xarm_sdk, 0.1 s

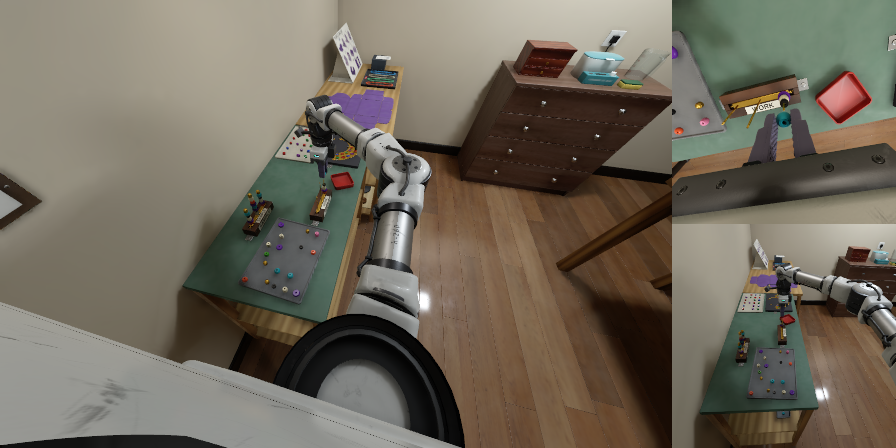R 862 230 138, 0 0 -100, 100 0 0, 18. Base. Camera 243 19 663, 60 16 -79, 25 -97 0
arm.set_servo_cartesian([861.6, 229.7, 138.3, -180.0, 0.0, 89.8])
arm.set_gripper_position(135)
base.move(0.0, 0.0, 0.0)

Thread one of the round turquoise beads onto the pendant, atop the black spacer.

arm.set_servo_cartesian([862.3, 230.0, 122.4, -180.1, -0.1, 89.8])
arm.set_gripper_position(105)
base.move(-0.2, 0.1, 0.0)
